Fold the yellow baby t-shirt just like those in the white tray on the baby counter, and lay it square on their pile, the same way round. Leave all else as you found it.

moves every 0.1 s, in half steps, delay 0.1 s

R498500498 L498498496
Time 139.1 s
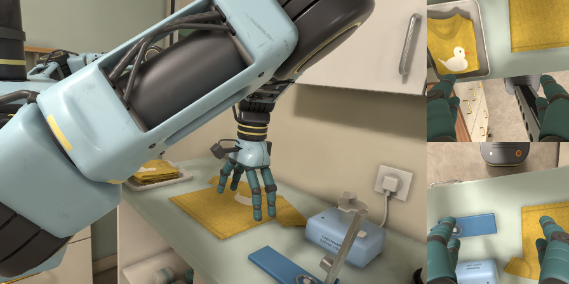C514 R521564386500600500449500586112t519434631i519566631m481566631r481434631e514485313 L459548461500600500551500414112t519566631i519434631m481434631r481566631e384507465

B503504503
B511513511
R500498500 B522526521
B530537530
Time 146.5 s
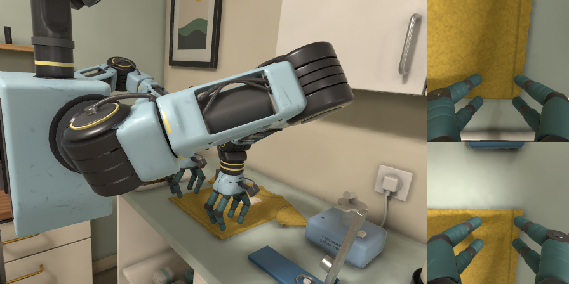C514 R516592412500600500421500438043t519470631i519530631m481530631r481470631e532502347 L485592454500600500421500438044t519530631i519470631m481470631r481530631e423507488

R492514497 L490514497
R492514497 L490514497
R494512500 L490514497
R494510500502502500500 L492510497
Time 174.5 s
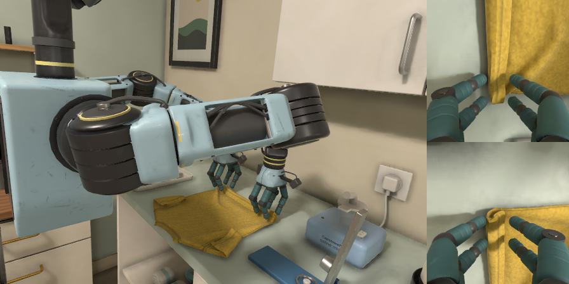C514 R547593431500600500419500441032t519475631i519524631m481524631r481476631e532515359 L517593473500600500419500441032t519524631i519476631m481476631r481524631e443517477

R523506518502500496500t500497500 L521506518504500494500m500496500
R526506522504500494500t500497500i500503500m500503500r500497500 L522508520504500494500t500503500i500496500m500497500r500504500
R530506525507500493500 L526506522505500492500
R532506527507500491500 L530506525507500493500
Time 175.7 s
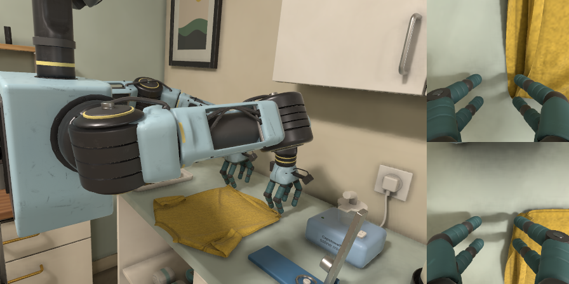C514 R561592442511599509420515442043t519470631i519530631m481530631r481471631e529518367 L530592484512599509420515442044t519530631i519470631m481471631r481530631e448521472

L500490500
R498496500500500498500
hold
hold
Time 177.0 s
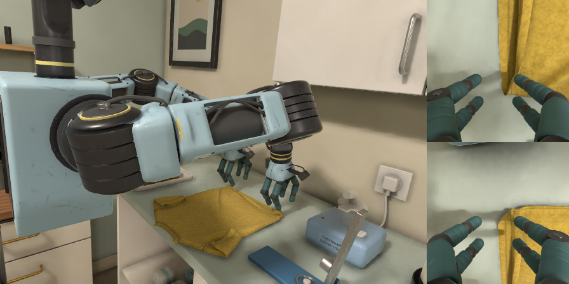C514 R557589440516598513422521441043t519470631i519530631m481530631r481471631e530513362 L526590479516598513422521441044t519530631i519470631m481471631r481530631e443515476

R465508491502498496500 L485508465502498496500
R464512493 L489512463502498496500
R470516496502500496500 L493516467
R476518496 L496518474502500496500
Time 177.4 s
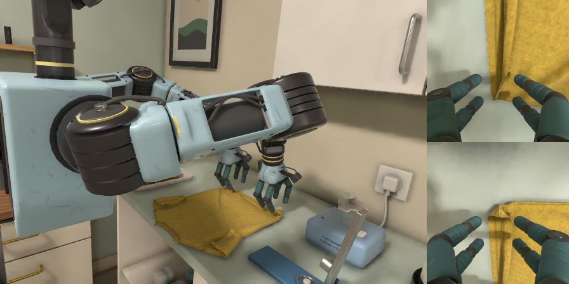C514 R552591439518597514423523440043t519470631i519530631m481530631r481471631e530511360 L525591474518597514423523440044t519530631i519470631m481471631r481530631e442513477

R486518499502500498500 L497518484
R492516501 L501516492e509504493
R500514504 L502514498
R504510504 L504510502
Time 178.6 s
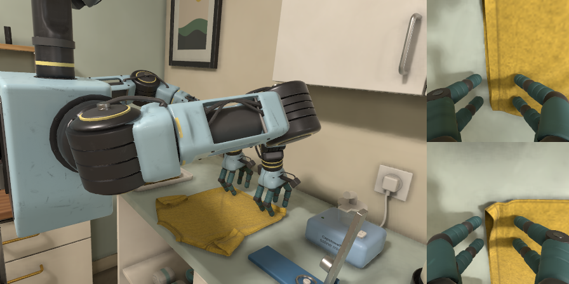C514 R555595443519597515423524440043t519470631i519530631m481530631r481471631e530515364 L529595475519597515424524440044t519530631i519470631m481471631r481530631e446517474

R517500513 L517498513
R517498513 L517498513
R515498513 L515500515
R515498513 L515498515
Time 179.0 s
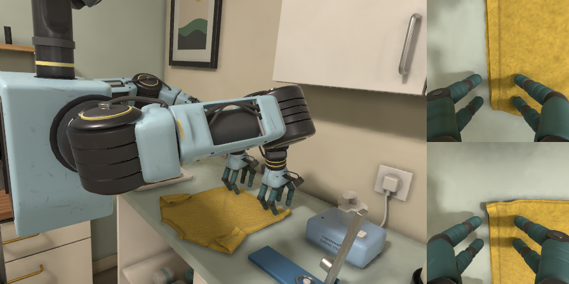C514 R557595445519597515423524440043t519470631i519530631m481530631r481471631e529516366 L532595477519597515424524440044t519530631i519470631m481471631r481530631e448519472

R517498513 L515498513
R517498513 L515498513
R515498513 L515498513
R515500511 L515498513
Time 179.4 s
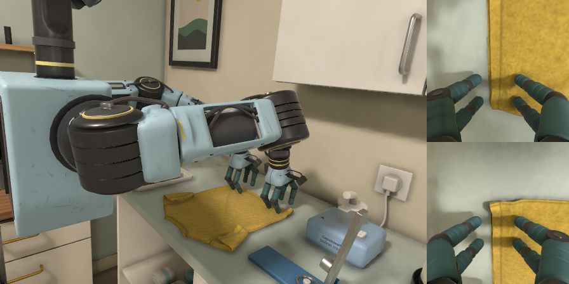C514 R560595447519597515423524440043t519470631i519530631m481530631r481471631e528518369 L535595479519597515423524440044t519530631i519470631m481471631r481530631e449521470

R513498511 L513500511
R511496511 L511498509
R509492509 L509492509
R507486507 L507486509
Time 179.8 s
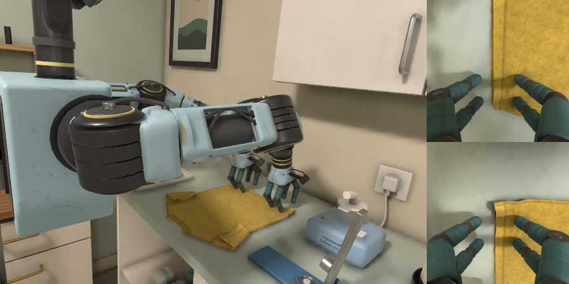C514 R563595450519597515423524440043t519470631i519530631m481530631r481471631e526521372 L538595482519597515424524440044t519530631i519470631m481471631r481530631e452524467

R507478507 L507478507
R506474504 L506474504
R504478502
hold
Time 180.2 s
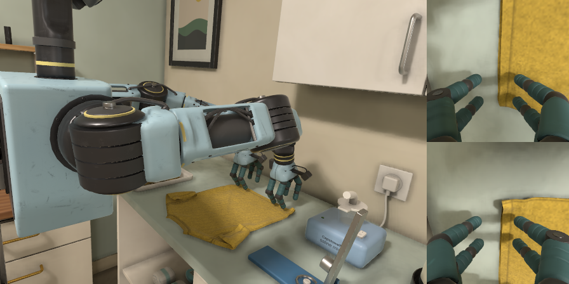C514 R564592451519597515423524440043t519470631i519530631m481530631r481471631e525521373 L539592483519597515424524440044t519530631i519470631m481471631r481530631e453524466

L498494498
hold
hold
hold
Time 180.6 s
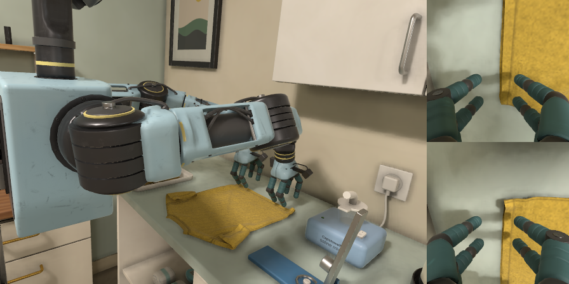C514 R565591451519597515423524440043t519470631i519530631m481530631r481471631e525520373 L539591483519597515424524440044t519530631i519470631m481471631r481530631e453524465

hold
hold
L494498500
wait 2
L494498498
hold
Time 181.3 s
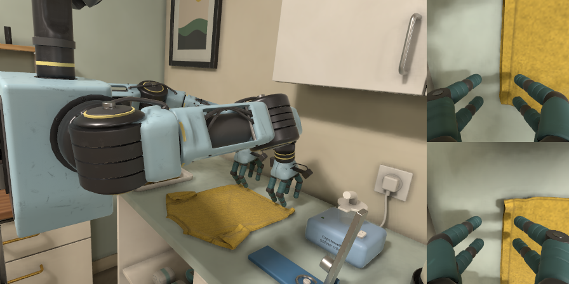C514 R565591451519597515423524440043t519470631i519530631m481530631r481471631e525520373 L539591483519597515424524440044t519530631i519470631m481471631r481530631e453524465

hold
hold
R483488487498500502500 L483488489498500502500
R470478477496500504500 L470478477496500506500
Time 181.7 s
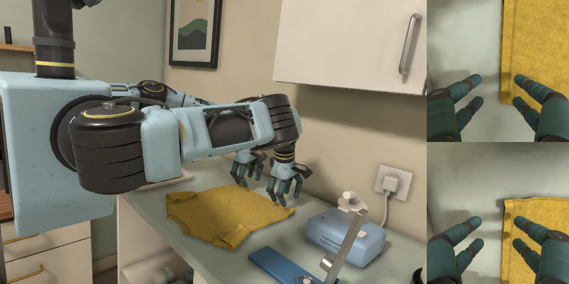C514 R564591451519597515423524440043t519470631i519530631m481530631r481471631e525520373 L539591483519597515424524440044t519530631i519470631m481471631r481530631e453523466

R457470466496500506500 L457470466493500507500e474460528
R449468462493500507500 L451468462493500507500
R445472459493500509500 L447472460493500507500
R443478459493500509500 L445478459493500509500
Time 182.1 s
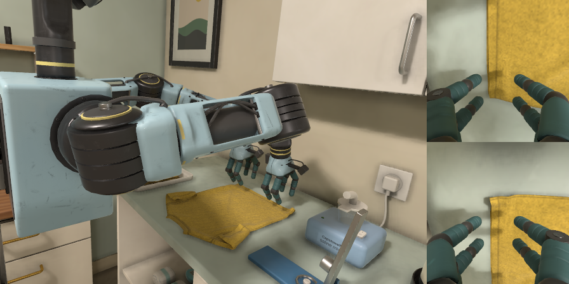C514 R557586445516598512423520440043t519470631i519530631m481530631r481471631e528514367 L532587477516598512423520440044t519530631i519470631m481471631r481530631e448516471

R441486459493500509500 L443486457493500509500
R439492457493500509500 L441492455493500509500
R434498454491500509500 L436496451493500509500e472476522
R428500450493500509500e506476470 L430500448491500509500e470476524
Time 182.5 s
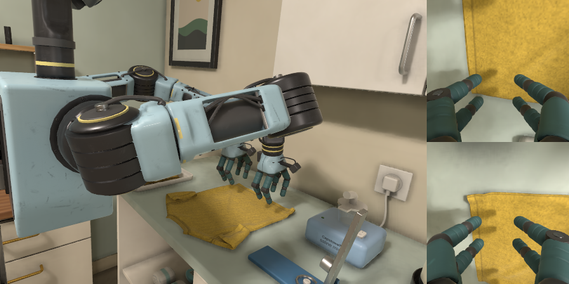C514 R549585440512599509422515439043t519470631i519530631m481530631r481471631e530511362 L525585472512599509422515439044t519530631i519470631m481471631r481530631e444513475

R422504447493500509500 L424502444491498509500
R420506445493500509500 L420506443493498509500
R418508445493500509500 L419508441493500509500
R418510445491500509500 L420510443493500509500
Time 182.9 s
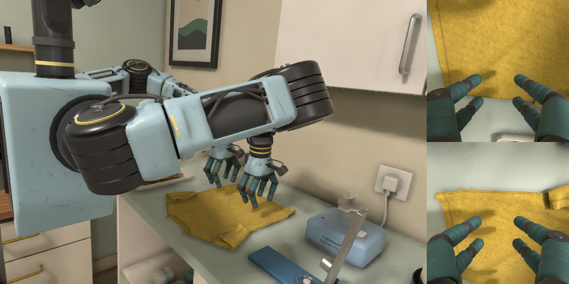C514 R536586431507600505421509439043t519470631i519530631m481530631r481471631e531506355 L511586462507600505422508438044t519530631i519470631m481471631r481530631e437508480

R422512447491500507500 L424512446493500509500e473488516
R428512452491500507500 L430512450493500507500e479492512
R437514457493500507500 L438514455493500507500e483492509
R447514462495500508500 L447514460493500507500
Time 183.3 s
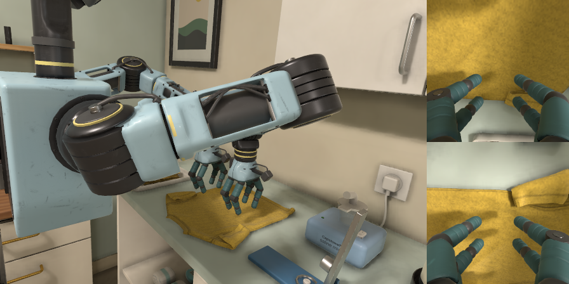C514 R525588424503600502421504439043t519470631i519530631m481530631r481471631e531505353 L501587455503600502421504438044t519530631i519470631m481471631r481530631e434506482

R455518466 L455518464
R460520469 L460520469
R464524471 L464524473
R468526475 L468526475
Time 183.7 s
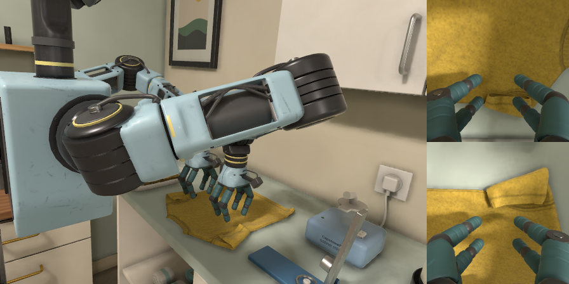C514 R518590419501600501421501439043t519470631i519530631m481530631r481471631e532505350 L494590449501600500421501438044t519530631i519470631m481471631r481530631e432506483

R474526478 L474526480
R477524482 L479524482
R483520487 L483520487
R487516491 L487516491
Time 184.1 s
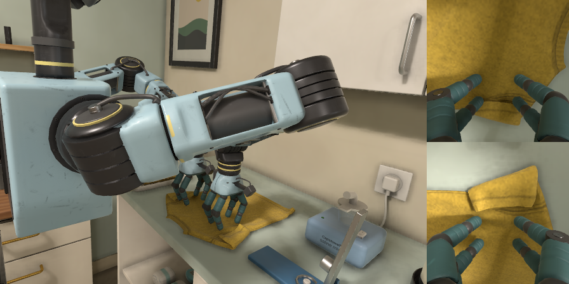C514 R514595416501600500421501439043t519470631i519530631m481530631r481471631e532505349 L490594446500600500421500438044t519530631i519470631m481471631r481530631e431507483

R491512493 L491512493
R494510496 L492510495
hold
hold
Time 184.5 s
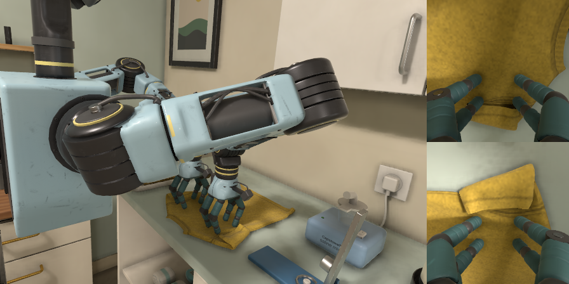C514 R513597415500600500421501439043t519470631i519530631m481530631r481471631e533506350 L489597445500600500421500438044t519530631i519470631m481471631r481530631e432508484

L498500498
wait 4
L500500500
hold
hold
hold
R494500496 L496500496
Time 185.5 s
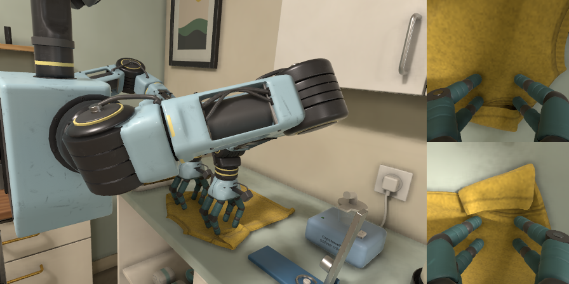C514 R513597415500600500421501439043t519470631i519530631m481530631r481471631e533506350 L489597445500600500421500438044t519530631i519470631m481471631r481530631e432508484

R491500493 L493500493
R487498489 L489500489
R485498487 L485498487
R483498485 L481498484
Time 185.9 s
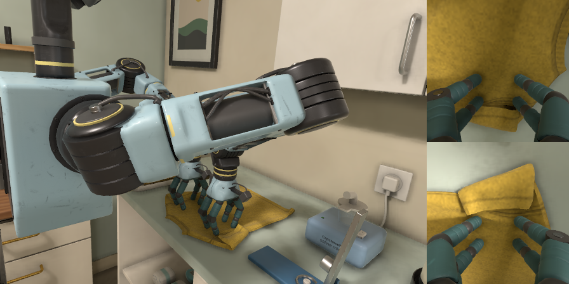C514 R512597414500600500421501439043t519470631i519530631m481530631r481471631e533506349 L488597444500600500421500438044t519530631i519470631m481470631r481530631e432508484

R483500485 L479498484
R481500484 L479500482e500490496
R479498482e496492502 L477500482
R477498482 L478500480
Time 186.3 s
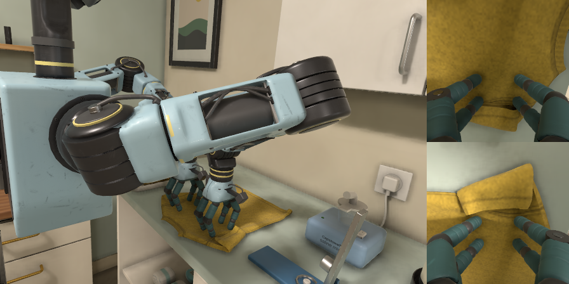C514 R509597412501600500421501439043t519470631i519530631m481530631r481471631e533506348 L486597442500600500421500438044t519530631i519470631m481470631r481530631e431507484

R478498480 L478498480
R477500482 L478498480
R479500482498500502500 L477500482
R479500482 L477500482
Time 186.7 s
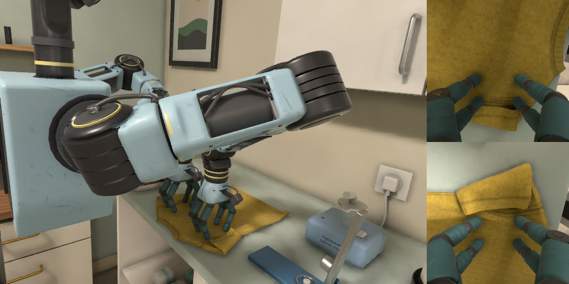C514 R506597409500600500421501439043t519470631i519530631m481530631r481471631e532504348 L482597439500600500421500438044t519530631i519470631m481470631r481530631e431505483

R479498482 L479500482
R481498484 L479500482
R481498484 L481500484
R485500487 L483500487
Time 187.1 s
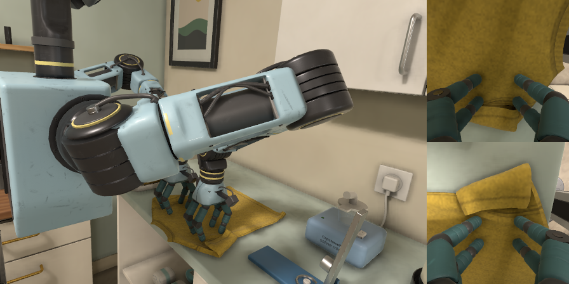C514 R503597407500600500421500439043t519470631i519530631m481530631r481471631e532504347 L479597436500600500421500438044t519530631i519470631m481470631r481530631e431505483

R487500489 L487498489
hold
hold
L496500498
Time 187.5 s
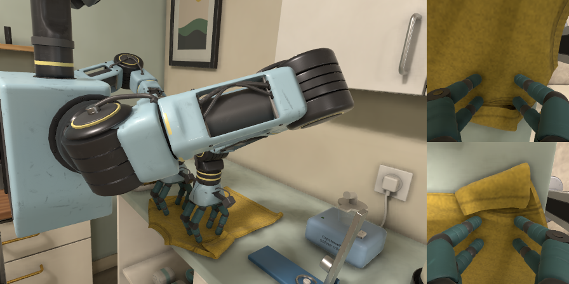C514 R501597405500600500421500439043t519470631i519530631m481530631r481471631e532503347 L477597435500600500421500438044t519530631i519470631m481470631r481530631e431505483

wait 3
R498496498 L498496500
R498492498 L500492500502500500500
L500492502
R500494500 L500494502
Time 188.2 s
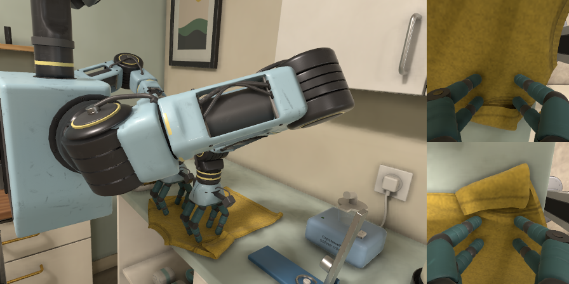C514 R501596405500600500421500439043t519470631i519530631m481530631r481471631e532503346 L477596435500600500421500438044t519530631i519470631m481470631r481530631e431504483

R504496498502498498500 L499496508
R508498497 L497498512
R511500493 L495500518
R511500489500500500500 L492500519500502500500
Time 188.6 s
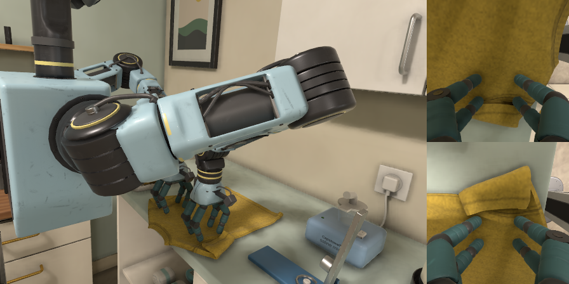C514 R502596405500600500422500438043t519470631i519530631m481530631r481471631e532503346 L477596436500600501421500438044t519530631i519470631m481470631r481530631e430504483

R513500485 L490500521
R515500483 L488500523
R518500479 L486500525
R520500478 L484498527
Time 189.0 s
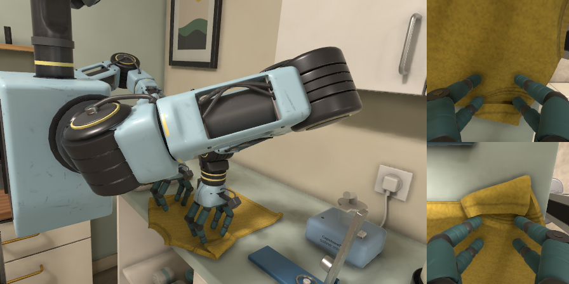C514 R505596403500600500422500438043t519470631i519530631m481530631r481471631e533503343 L476596440500600500421500439044t519530631i519470631m481470631r481530631e427504485

R522498476 L482498529
R522498474e505512462 L480498528
R524498472e507518458 L477500530e469496511
R525500470e508524452 L477500530
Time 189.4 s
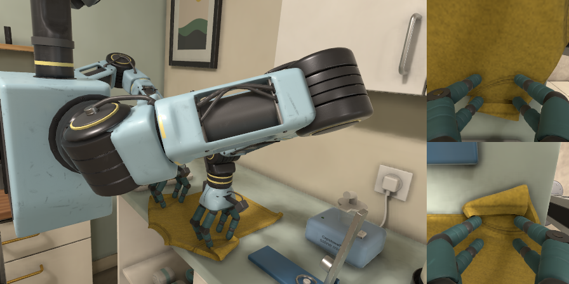C514 R508596399500600500422500438043t519470631i519530631m481530631r481471631e533504337 L474596445500600500421500439044t519530631i519470631m481470631r481530631e423505487

R525500470e506522454 L479500530
R522500472e503520458 L479498530
R522500474e503522458 L482498529
R520500476e501524460 L482498527e467514515
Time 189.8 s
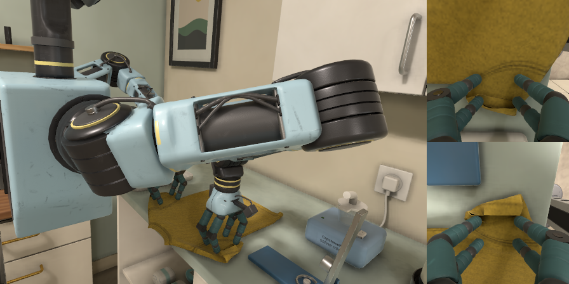C514 R513596394500600500422500438043t519470631i519530631m481530631r481471631e534508328 L470596450500600500421500439044t519530631i519470631m481470631r481530631e416504490

R518500477e501524464 L482500525e469520515
R518498479e501522468 L484500521e469524515
R513496483e500522470 L486498519
R513494487e500518476 L489494517
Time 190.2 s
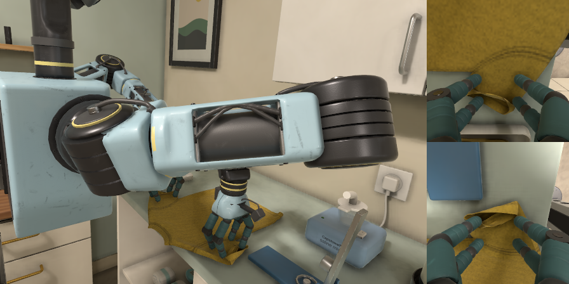C514 R516596391500600500422500438043t519470631i519530631m481530631r481471631e534512322 L468596454500600500421500439044t519530631i519470631m481470631r481530631e411507492

R511488489 L491488513
R509480489 L491480511
R507474491 L493474509
R505472492 L493472509
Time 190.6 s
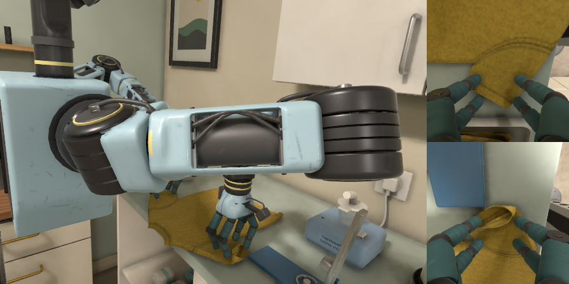C514 R517594389500600500422500438043t519470631i519530631m481530631r481471631e534513320 L467594456500600500421500439044t519530631i519470631m481470631r481530631e409507493

R502480496 L494480505
R500488498
hold
hold
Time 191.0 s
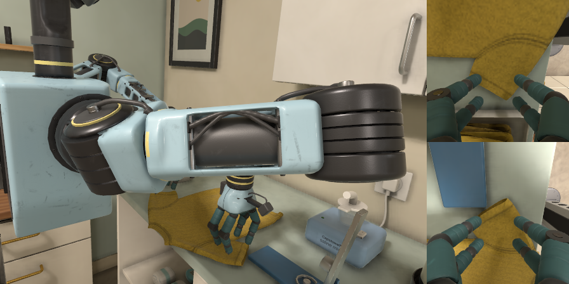C514 R518591389500600500422500438043t519470631i519530631m481530631r481471631e533512317 L466591457500600500421500439044t519530631i519470631m481470631r481530631e406506493

hold
R494494503500498500500t500503500i500497500m500496500r500504499 L506494502500494500500t500499500i500502500m500501500r500498500
R489490509500496500500t500506499i500491499m500491499r500510498 L512490505500490500500
R483484517500494500500t500503499i500497499m500497499r500504499 L517486509500486500500t500495499i500507499m500507499r500493499
R478482520500492500500t500506499i500492499m500493499r500508499 L521484510500482500500t500497500i500503500m500503500r500497500
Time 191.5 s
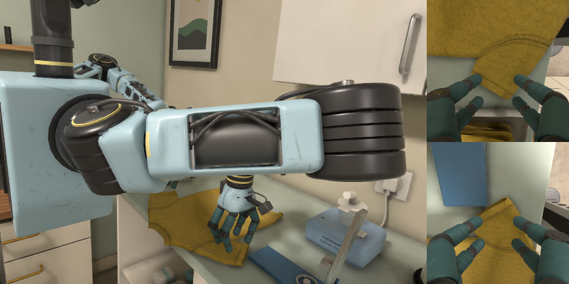C514 R517590389500600500422500437035t519474631i519525631m481525631r481476630e534512319 L467590457500600500423500436042t519529631i519471631m481471631r481529631e407506493

R476478524500490500500t500499501i500502501m500502501r500497501 L525482512500480500500t500495499i500507499m500507499r500492499
R474478526500488500500t500500501i500500501m500500501r500499501 L527482512500478500500t500500501i500501500m500501500r500499500
R471478530500488500500t500498501i500503501m500503501r500496501 L529480514500476498500t500497499i500505499m500505499r500495499
R469478532500488500500t500501500i500501500m500501500r500499500 L533480517500474498500t500499500i500501500m500500501r500499500
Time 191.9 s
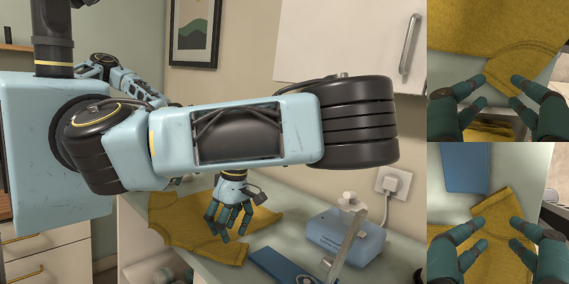C514 R514587393500600500426500433033t519475631i519524631m481524631r481476631e534509324 L471588459499600500430500428033t519525631i519476631m481476631r481523631e409505492

R467480535500488500500t500501500 L535480517500474498500i500500501r500501500
R465482539500486500500t500502500i500498500m500498500r500502500 L537482517500472500500t500501500i500499500m500499500r500501500
R462488543500484502500t500501500i500499500m500499500r500501500e497482560 L539484517500470500500t500497499i500505499m500506498r500495499
R460492547500480502500t500501500e497486564 L543486518500468500500t500497500i500502500m500502500r500498500e531492489
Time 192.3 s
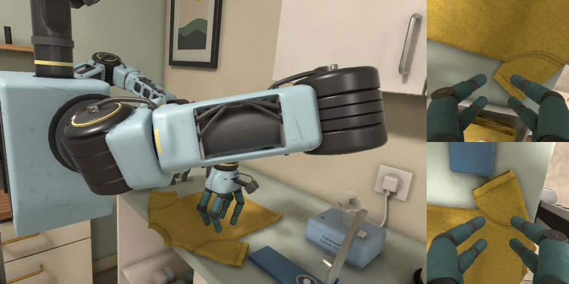C514 R509584399501600499431500428032t519476631i519524631m481524631r481476631e534507332 L477585462500600500441500419031t519524631i519477631m481477631r481523631e412504491

R456496551502476500500i500499500m500499500r500501500 L545490520500466498500t500496499i500507498m500507498r500494498
R453498554502474500500t500501500 L549494520500462498500t500498501i500500501m500500501r500500501
R449500560502474500500t500505499i500494499m500494499r500506499 L553498520500456498500t500497500i500506499m500506499r500494499
R447500564500472500500t500501500i500499500m500499500r500501500 L556500521500452500500t500500501i500498501m500498501r500501501
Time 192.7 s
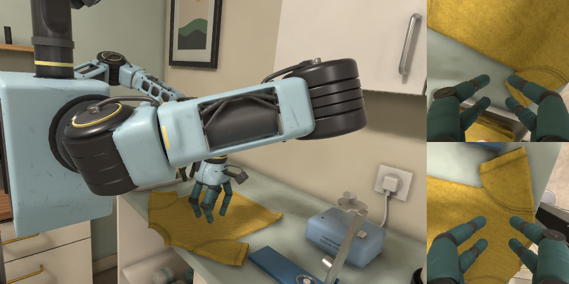C514 R504583406500600500439500421031t519477631i519524631m481524631r481477631e534506340 L484583465500600500455500411023t519520630i519482630m481482630r481519630e415503490

R444500570500472500500 L560500521500448500500
R442500571502470500500 L564500523500446500500i500497501r500503501
R442498573502470502500 L566500524502446498500
R440498575502470502500 L568500522502446498500e556508473
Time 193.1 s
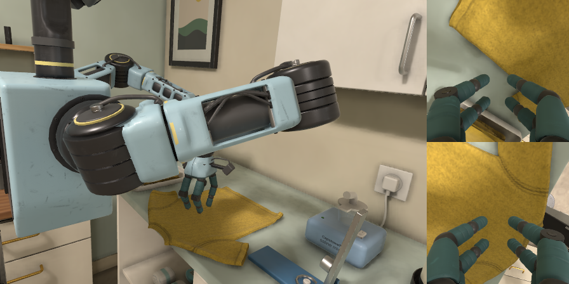C514 R496584417501600499452499413028t519478631i519522631m481522631r481479631e531506354 L493584468499600500481499402024t519520631i519481631m481481631r481519631e423505487

R440498575502470500500 L566500522502446498500e557508471
R442500573502470500500 L565502519500446498500
R444500572502470500500 L559502519500444498500
R446500568502470500500 L553502514500446498500
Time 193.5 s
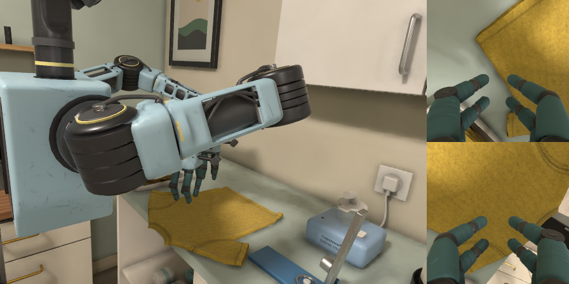C514 R486584429500600499467499406028t519478631i519522631m481522631r481478631e526508368 L504584472499600500511500401024t519520631i519480631m481480631r481520631e431506483

R451498564502470500500 L545502512502446498500
R453498560502472500500 L537502509502448498500
R460498553502472500500 L530504506502458500500
R464500547502474500500 L522504504500468500500
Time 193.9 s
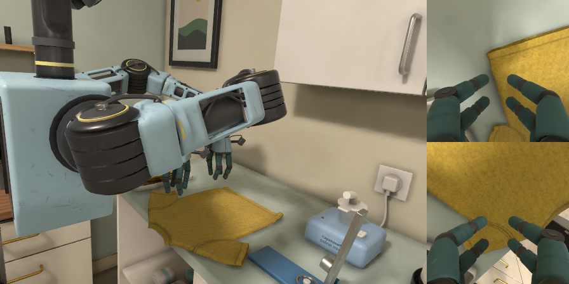C514 R479583440500600499482499402028t519478631i519522631m481522631r481478631e519510379 L512584474500600500539500408024t519520631i519480631m481480631r481520631e438509479

R468502542502476500500 L516508501500480500500
R473504536502480500500 L512510501500486498500
R477508532502486500500 L510514501502488498500
R480514526502490500500 L510514501502490498500
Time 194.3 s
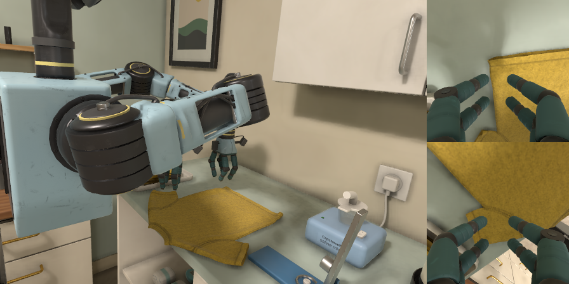C514 R473584448500600499496499400028t519478631i519522631m481522631r481478631e513512385 L515586475500600500553500415024t519520631i519480631m481480631r481520631e441511477

R482518525502492500500 L508516499500492500500
R484522521500492500500 L508516499500492500500
R486524519500492500500 L506518498500492500500
R489526517500494500500 L504518498
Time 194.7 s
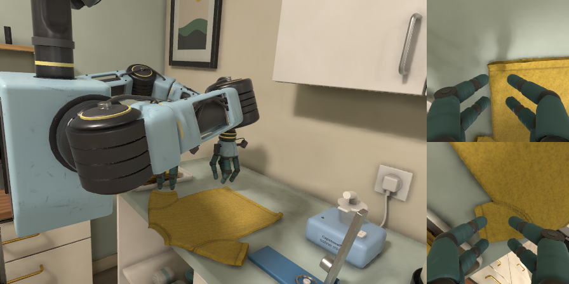C514 R471586452500600500501500400028t519478631i519522631m481522631r481478631e510515389 L517588476500600500557500418024t519520631i519480631m481480631r481520631e443513476

R491524515502494500500 L502516498500494500500
R493522511502494500500 L502516498500494500500e511506491
R493520509 L500514498500494500500e509506493
R496518506502496500500 L500512498
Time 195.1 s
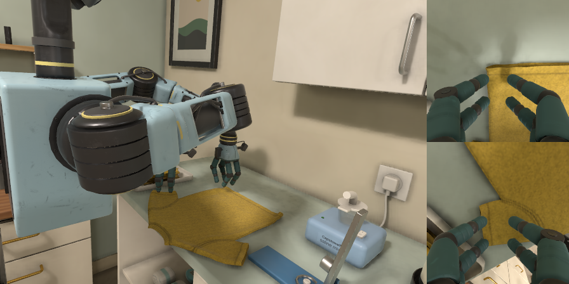C514 R469590455500600499505499400028t519478631i519522631m481522631r481478631e507518391 L518591476500600500560500420024t519520631i519480631m481480631r481520631e444514476

R498512504
L500504498500498500500
hold
R498500498
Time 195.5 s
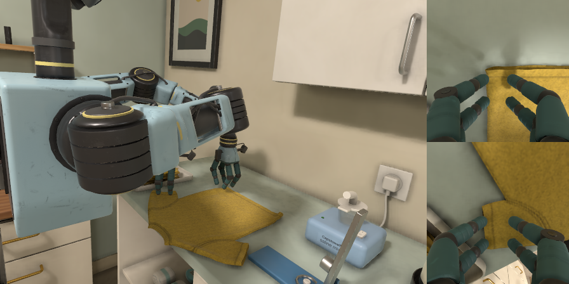C514 R469593457500600500506500400028t519478631i519522631m481522631r481478631e506519392 L518593476500600500561500421024t519520631i519480631m481480631r481520631e444515475

L498498496
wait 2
R498502496 L498502496
R500506494 L498506496
R500512494500498500500 L500512494502500500500
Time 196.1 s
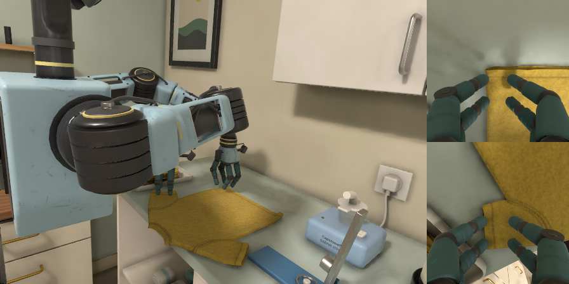C514 R468593457500600500507500400028t519478631i519522631m481522631r481478631e506519392 L518593476500600500562500421024t519520631i519480631m481480631r481520631e444515475

R501514492 L500514494
R500516494 L500514494
R500512494 L500514494
R500508494500500498500
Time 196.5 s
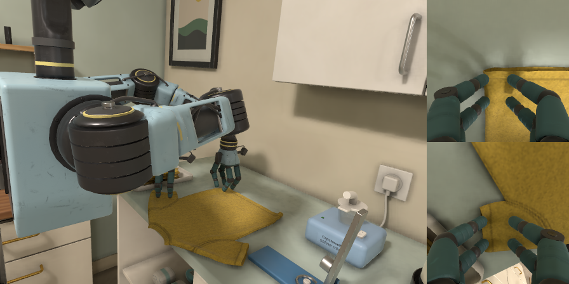C514 R469595456500600500507500400028t519478631i519522631m481522631r481478631e506520392 L518595475500600500562500421024t519520631i519480631m481480631r481520631e445516475

hold
L498500498500500498500
hold
L498498498
